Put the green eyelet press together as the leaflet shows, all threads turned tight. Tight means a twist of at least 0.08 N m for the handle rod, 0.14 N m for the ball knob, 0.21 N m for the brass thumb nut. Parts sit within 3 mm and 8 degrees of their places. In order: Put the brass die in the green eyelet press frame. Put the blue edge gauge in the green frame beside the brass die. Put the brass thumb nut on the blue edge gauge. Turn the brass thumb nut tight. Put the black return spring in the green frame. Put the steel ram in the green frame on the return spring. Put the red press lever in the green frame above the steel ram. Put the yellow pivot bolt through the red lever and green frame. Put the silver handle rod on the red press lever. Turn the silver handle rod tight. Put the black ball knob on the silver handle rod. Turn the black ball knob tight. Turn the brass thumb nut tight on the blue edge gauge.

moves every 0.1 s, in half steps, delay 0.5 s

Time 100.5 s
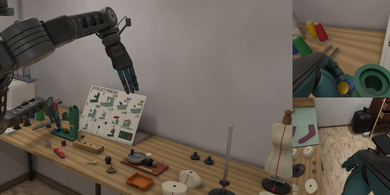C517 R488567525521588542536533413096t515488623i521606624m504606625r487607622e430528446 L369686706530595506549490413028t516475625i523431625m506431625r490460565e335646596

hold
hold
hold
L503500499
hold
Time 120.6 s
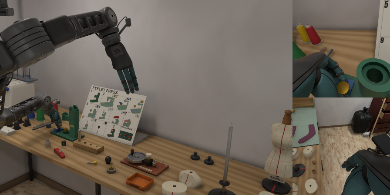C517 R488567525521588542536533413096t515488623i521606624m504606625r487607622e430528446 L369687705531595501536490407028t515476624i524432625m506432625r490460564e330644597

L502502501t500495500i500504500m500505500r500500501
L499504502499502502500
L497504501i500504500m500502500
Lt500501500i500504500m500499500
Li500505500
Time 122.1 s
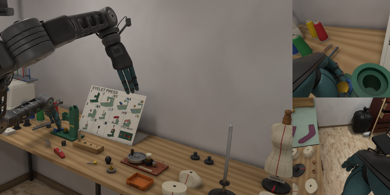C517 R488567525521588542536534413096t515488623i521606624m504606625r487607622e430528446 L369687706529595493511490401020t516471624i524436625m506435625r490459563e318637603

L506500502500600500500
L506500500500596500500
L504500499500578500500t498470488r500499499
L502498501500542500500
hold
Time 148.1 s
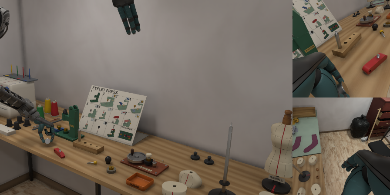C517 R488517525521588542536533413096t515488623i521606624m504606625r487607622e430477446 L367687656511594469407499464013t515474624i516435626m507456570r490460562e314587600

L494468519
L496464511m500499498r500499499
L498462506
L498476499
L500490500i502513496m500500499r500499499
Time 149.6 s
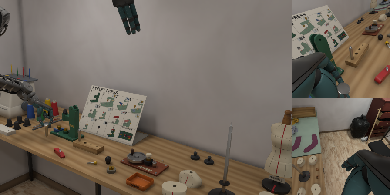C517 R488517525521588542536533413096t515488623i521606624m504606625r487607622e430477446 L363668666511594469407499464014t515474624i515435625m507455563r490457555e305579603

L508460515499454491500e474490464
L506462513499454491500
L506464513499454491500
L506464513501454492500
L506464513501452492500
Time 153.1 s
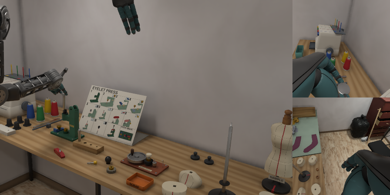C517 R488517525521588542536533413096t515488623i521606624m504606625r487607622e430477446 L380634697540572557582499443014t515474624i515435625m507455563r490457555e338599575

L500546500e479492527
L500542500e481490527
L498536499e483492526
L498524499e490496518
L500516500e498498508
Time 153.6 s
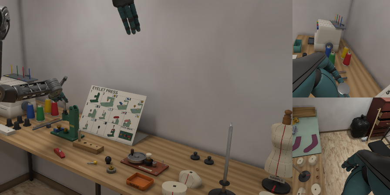C517 R488517525521588542536533413096t515488623i521606624m504606625r487607622e430478446 L381644697541571557582499443014t515474624i515435625m507455563r490457555e333598579

hold
hold
hold
hold
Lt502491498i501509498
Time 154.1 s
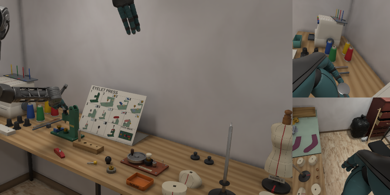C517 R488517525521588542536533413096t515488623i521606624m504606625r487607622e430478446 L380655697541571557582499443014t515474624i515435625m507455563r490457555e328597585

Lt500497499i500503499
Lt500501500i500499500
L499498497t500503500i500497500
L495486490t500505500i500495500e476494503
L489472482496504505500t500510500i500489500m500501505r500502505e450484511
L490470472487518521500t500506500i500491500m500501506r500501505e426466535
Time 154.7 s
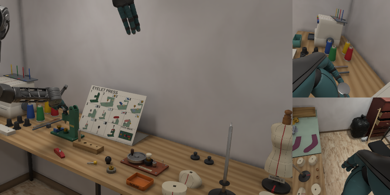C517 R488517525521588542536533413096t515488623i521606624m504606625r487607622e430478446 L380655697541571557582499443014t515474624i515435625m507455563r490457555e329596586

L495478463478534537500i500494500m500500506r500500507e424456547
L500492460472544548500i500499500m499500506r500501506e440458550
L504502461469546551500m499500506e460462552
L507506464469546551500r500501503e475464557
L507504466469546551500e487466561
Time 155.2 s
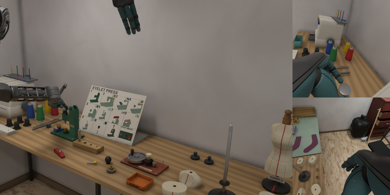C517 R488517525521588542536533413096t515488623i521606624m504606625r487607622e430478446 L379652695540572556582499442022t515480624i515429625m507455563r490458556e324595586

L507506466468546553500m500500501r500500501e497468562
L510506468469546551500e507470563
L510508470469546551500e515470564
L508510469470548549500
L508508469467552544500
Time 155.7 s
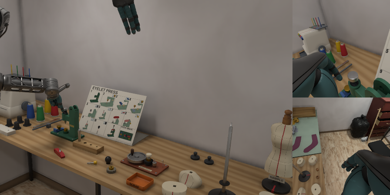C517 R488517525521588542536533413096t515488623i521606624m504606625r487607622e430477446 L379651684520595525554510416028t515483624i515423626m506456573r490460565e310585600

L508508469464554539500
L508510469465556537500
L508510469466556535500
L508510467466556535500
L506510468466556535500
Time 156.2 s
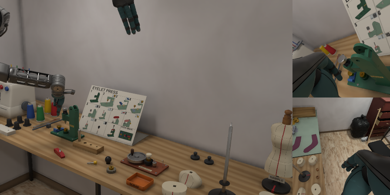C517 R488517525521588542536533413096t515488623i521606624m504606625r487607622e430478446 L379653674478598497511500401028t515483624i515423626m506456574r490460566e312577616

L507512466466556535500
L507512466463556537500
L508512467463556537500
L508512467464556533500
L505514464464556528500
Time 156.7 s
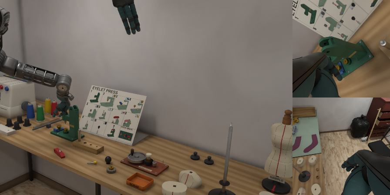C517 R488517525521588542536533413096t515488623i521606624m504606625r487607622e430478446 L380655665443581489468466411028t515483624i515423626m506456574r490460566e319571627

L505514464460558525500
L507514466457558522500
L507514466457558522500
L505516466457558522500
L507516466457558522500
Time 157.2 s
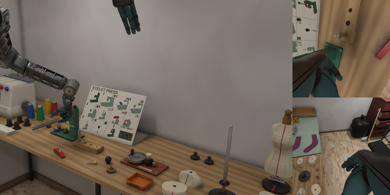C517 R488517525521588542536533413096t515488623i521606624m504606625r487607622e430478446 L381657657417556503450429451028t515483624i515423626m506456574r490460566e330569634

L508518469457558522500
L508518469459558523500
L508518469459558523500
L508518469457556522500
L509518471452556518500
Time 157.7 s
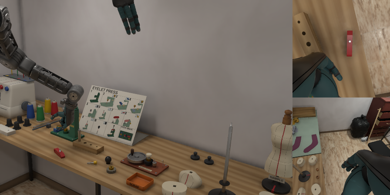C517 R488517525521588542536533413096t515488623i521606624m504606625r487607622e430478446 L382661649415543530457410508028t515483624i515423626m506456574r490460566e338570634

L509518473450554513500
L510520476448552511500
L510522474448552513500
L512522475448552513500
L514524477448552513500
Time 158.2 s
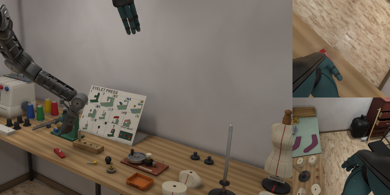C517 R488517525521588542536533413096t515488623i521606624m504606625r487607622e430478446 L384665642429544555493417556028t515483624i515423626m506456574r490460566e347575631

L516524478446554510500
L516526476446554510500
L514532477448552511500
L510538482452548512500
L504540493468532507500
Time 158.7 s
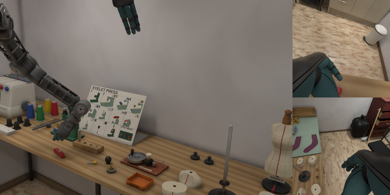C517 R488517525521588542536533413096t515488623i521606624m504606625r487607622e430478446 L388671635450564559535453581028t515483624i515423626m506456574r490460566e354578628

L497538503487514502500
L494526504
L497510501
hold
hold
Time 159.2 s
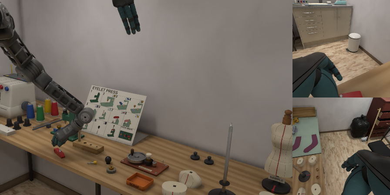C517 R488517525521588542536533413096t515488623i521606624m504606625r487607622e430478446 L392680629466584542573495568028t515483624i515423626m506456574r490460566e364582622

hold
hold
L502500501
hold
hold
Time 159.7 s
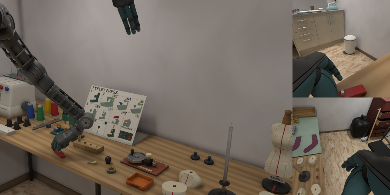C517 R488517525521588542536533413096t515488623i521606624m504606625r487607622e430478446 L391686629468586539577500563028t515483624i515423626m506456574r490460566e367584618

hold
L499510504t500495500i500506500
L496522507
L496526507t500495500
L494526506t500496500i500506500
L496522507t500496500i500506500
L496520507t500496500i500506500
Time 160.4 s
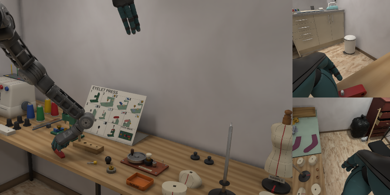C517 R488517525521588542536533413096t515488623i521606624m504606625r487607622e430478446 L391686629468586539577500563028t515483624i515423626m506456574r490460566e367584618

L497512503t500496500i500506500
Lt499496500i500506500
Lt500496500i501506500
Lt500495500
Lt500495500i500501499
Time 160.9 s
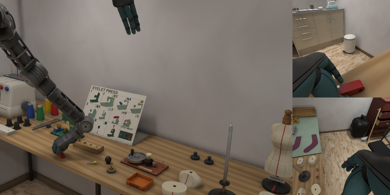C517 R488517525521588542536533413096t515488623i521606624m504606625r487607622e430478446 L390692631468586539577500564017t515477624i515432626m506456574r490460566e371586613

Lt500498499i500505498
Lt500492497i501512496m500500498r500500498
L500498500t502486495i503518494m500500497r500500497
L500486500t502483495i503519494m500500497
L499474502i503517494m500500497r500500497
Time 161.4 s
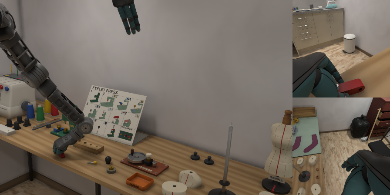C517 R488517525521588542536533413096t515488623i521606624m504606625r487607622e430478446 L390693631468586539577500563009t515471625i516438626m506456574r490460566e372586612

L499468502m500500497r500500497
L502468501t502482495m500500497
L503480499m500500497r500500497
L500490500
Lm500500497r500499497
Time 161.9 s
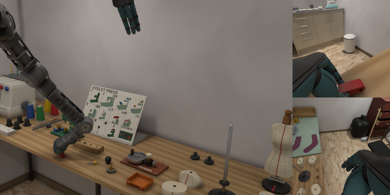C517 R488517525521588542536533413096t515488623i521606624m504606625r487607622e430478446 L390692631468586539577500563007t515471624i516441625m506456571r490460563e371586613

hold
L500496500500498500500
L503480499503490499500t503483495m500500497r500499498
L503460499508480496500
L503440499513462494500
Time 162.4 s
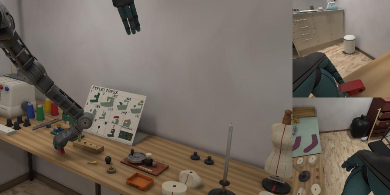C517 R488517525521588542536533413096t515488623i521606624m504606625r487607622e430478446 L390686631468586539577500563007t514470624i516441625m506456567r490459559e366584618

L504430495518448491500
L504428495518442491500
L504432495518442491500
L504436499520440490500
L506440506520440490500
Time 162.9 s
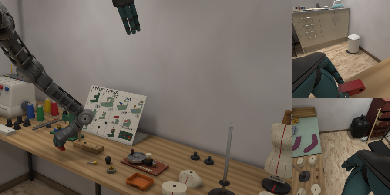C517 R488517525521588542536533413096t515488623i521606624m504606625r487607622e430478446 L390681631466585539570496571007t515471624i516441625m506456563r490458556e364582621

L506442514517440493500
L508446521514440494500
L508450528514440496500
L508456534512438495500
L509460538511438497500
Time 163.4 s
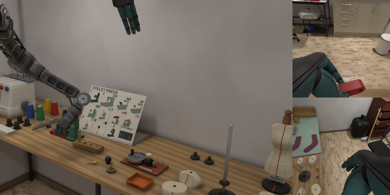C517 R488517525521588542536533413096t515488623i521606624m504606625r487607622e430478446 L391663630455583533525476594007t515470624i516441626m506456563r490458556e349574632

L509464543511438497500
L509468545511440497500
L506470546511440497500
L506472548509438497500
L505476550508438496500
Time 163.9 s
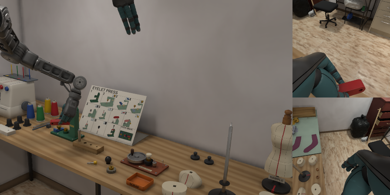C517 R488517525521588542536533413096t515488623i521606624m504606625r487607622e430478446 L393650636445582516472464589007t515470624i516441626m506456563r490458556e339564639

L502478553508438496500
L500480552506438496500
L498482554504438495500t504482494m500499499r499499500
L495484555504438495500
L492486556506438496500
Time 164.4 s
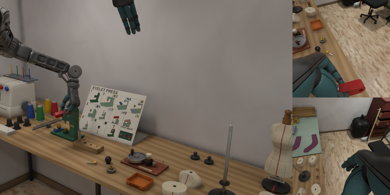C517 R488517525521588542536533413096t515488623i521606624m504606625r487607622e430478446 L395643647445583493429458556007t515470624i516441626m506456563r490458556e330557641

L492488556504440495500
L490492558502440494500
L487494559501440490500
L485494560500440487500
L485494560500440485500
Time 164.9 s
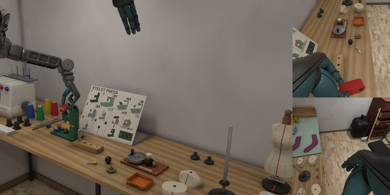C517 R488517525521588542536533413096t515488623i521606624m504606625r487607622e430478446 L395638660460586468408460507007t516470624i516441626m506455562r489457556e320558637

L486494565500438485500t502484495
L485494567500440485500
L484496569499440485500e490514480
L484502569500444485500e495514484
L489516549501462490500e503516490
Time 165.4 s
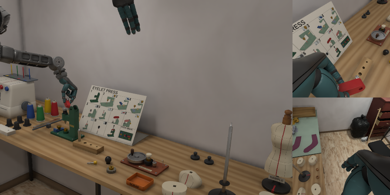C517 R488517525521588542536533413096t515488623i521606624m504606625r487607622e430478446 L393637675490588455416468456007t516470624i516440626m506455562r489457556e313562631

L496526526502482494500e510516495
L499522508501494498500
hold
hold
hold
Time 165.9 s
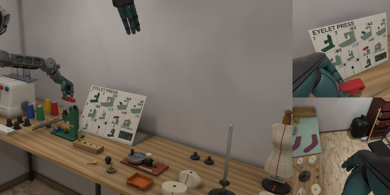C517 R488517525521588542536533413096t515488623i521606624m504606625r487607622e430477446 L390637692525587458446477419007t516470624i516441626m506455562r489457556e309566625

L500502500503506497500
L500506500506510496500
L500508500506508496500
L499506502
L501504503
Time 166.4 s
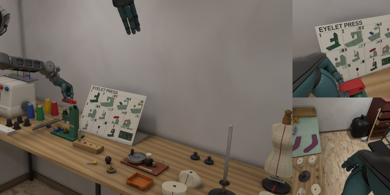C517 R488517525521588542536533413096t515488623i521606624m504606625r487607622e430478446 L390640694528587460449478417007t516470624i516441626m506455562r489457556e311568624

L503504503
L501504503503500499500
L498506499506500496500
L495510496516500488500
L496514492524500485500
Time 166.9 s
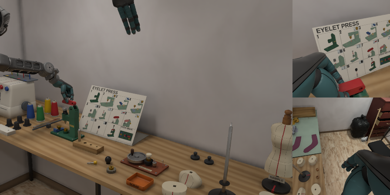C517 R488517525521588542536533413096t515488623i521606624m504606625r487607622e430478446 L390642694529587461445482419007t516470624i516441626m506455562r489457556e312570623

L496518492521500486500
L497520497514500490500
L498518499508500494500
L500514500
L500508500t501483495
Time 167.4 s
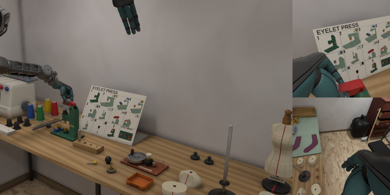C517 R488517525521588542536533413096t515488623i521606624m504606625r487607622e430478446 L390644694533589468444491418007t515470624i516441626m506455562r489457556e311572620

L501504503
hold
hold
hold
Lt501491498i501509498
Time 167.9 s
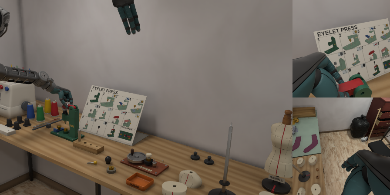C517 R488517525521588542536533413096t515488623i521606624m504606625r487607622e430478446 L389649693539589476443503418007t516470624i516441626m506455562r489457556e311578614

Lt500501500i500501500
Lt500502500i500498500
L500498500t500504500i500496500
L496484501t500510500i499487499m500500502r500501502
L496464499497500501500t500513500i499484499m500503504r500501505
L515454473485502508500t500507500i499489499m500501505
L540452441472502514500m500500506r501501505
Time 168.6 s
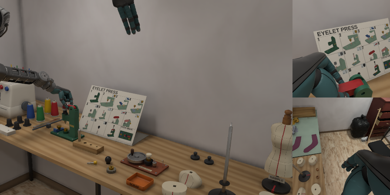C517 R488517525521588542536533413096t515488623i521606624m504606625r487607622e430478446 L389650693539589476443503418009t515471624i516440626m506455562r489457556e312578614

L560458416460502521500m500500506r501501505
L571466403452504525500m500500506e515462553
L578474399449504530500m500500505r500501504
L580482395449502536500m500500503r500501502
L583500392459500550500
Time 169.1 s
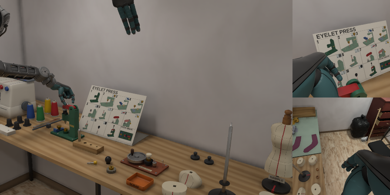C517 R488517525521588542536533413096t515488623i521606624m504606625r487607622e430478446 L391642689536588470443495418027t515483624i515424625m506457566r489458560e308575615

L580518393472500560500
L572532405494496559500
L560544416511494552500
L553560418527492546500
L557576415540490544500
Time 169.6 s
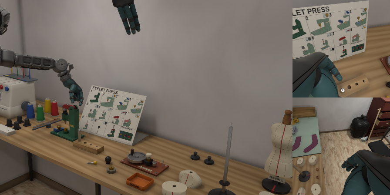C517 R488517525521588542536533413096t515488623i521606624m504606625r487607622e430478446 L409635662512575434450448431026t515482624i515424625m506456574r490460566e314566628

L558588411552490534500
L556592409561490511500
L550594409564490495500
L549596406560492490500
L547592412552494489500
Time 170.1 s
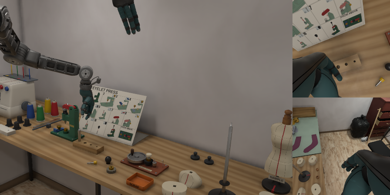C517 R488517525521588542536533413096t515488623i521606624m504606625r487607622e430478446 L425647639479576439485435425026t515482624i515424625m506457574r490460566e341566638

L541586425543494491500
L525576447531496495500
L509562471516500497500
L499542491
hold
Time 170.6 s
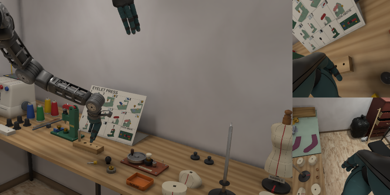C517 R488517525521588542536533413096t515488623i521606624m504606625r487607622e430478446 L438671618478596483497482402026t515482624i515424625m506457574r490460566e363584620

L500504500500500500500
hold
hold
L496512499t500495500i500504500
L496522501
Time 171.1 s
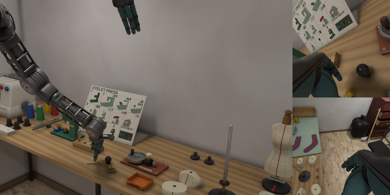C517 R488517525521588542536533413096t515488623i521606624m504606625r487607622e430478446 L442687610481598501498500400026t515482624i515424625m506457574r490460566e375591600

L496528499t500495500
L496526501t500496500i500504500
L496524501t500496500
L496522501t500496500i500504500
Lt500496500i500504500
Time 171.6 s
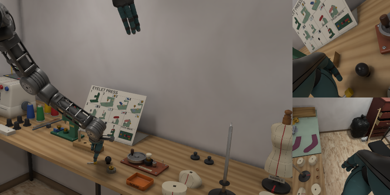C517 R488517525521588542536533413096t515488623i521606624m504606625r487607622e430478446 L442689610481598501498500400022t515479624i515427625m506457574r490460566e376591599

L500504500t500496500
Lt500496500i500504500
Lt500496500i500504500
Lt500496500i500504500
Lt500495500i500504500
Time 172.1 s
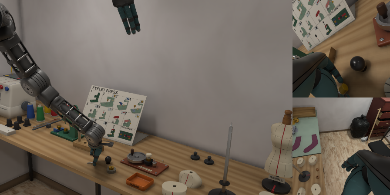C517 R488517525521588542536533413096t515488623i521606624m504606625r487607622e430478446 L441695610481598501498500400015t515474624i515431625m506457574r490460566e378591595

Lt500495500i500504500
L500498500t500495500i500504500
L500488500t500497499i500502499
L500476500t501493498i501507498m500500498r500500498
L500470500t501490497i502510497m500500497r500500497
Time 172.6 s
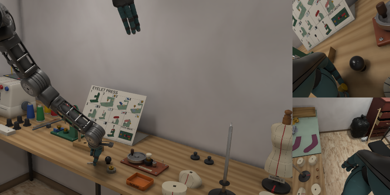C517 R488517525521588542536533413096t515488623i521606624m504606625r487607622e430478446 L441695610481598501498500400007t515469625i515436625m506457574r490460566e379591595

L499472502t501494498i501506498
L500482500t500496498i500504499m500500497r500500497
Lm500500497r500500497
Lm500500497
Lt501495499m500500497r500499498
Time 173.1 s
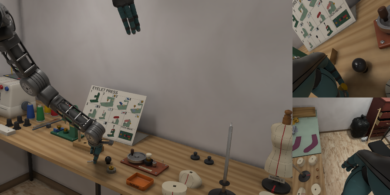C517 R488517525521588542536533413096t515488623i521606624m504606625r487607622e430478446 L441692610482598501498500400004t515467625i515438625m506456573r490460565e377591597

L500498500497502501500
L501484503487502508500e501492523
L498468508472502516500
L495454517453506521500
L485452520441510521500t500494498i501506498m500500499r500499499
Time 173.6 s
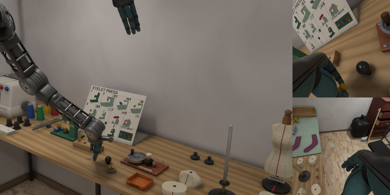C517 R488517525521588542536533413096t515488623i521606624m504606625r487607622e430478446 L441689610481598501498500400005t515467624i515438625m507456569r490460561e375591599

L479454525434514515500t500495499i501505499
L476458528432518508500t500494498i501506498
L472464529432520501500t501493498i501507498m500499498r500500499
L469468530432522495500t501492498i501508498r500500498
L465472531435524486500t501491497i501509497m500499497r500499498
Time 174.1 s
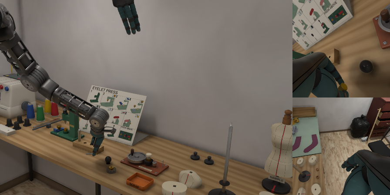C517 R488517525521588542536533413096t515488623i521606624m504606625r487607622e430478446 L440682611470593478496476403004t515467624i515438625m507456567r490459560e374589606

L462474532438524478500t501492498i501508498
L458476533442526471500t501491497i501509497r500499499
L458476533445526463500t501490497i502510497m500500499
L456476534451526455500
L453478535459526451500
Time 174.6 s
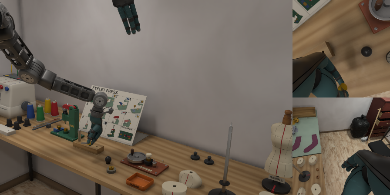C517 R488517525521588542536533413096t515488623i521606624m504606625r487607622e430478446 L433670616460565435483425436004t515466624i516438625m507455565r490458558e366583619

L450478539467526445500
L449476540475524440500
L447476542487522435500
L445478541498522434500
L445478541508522435500
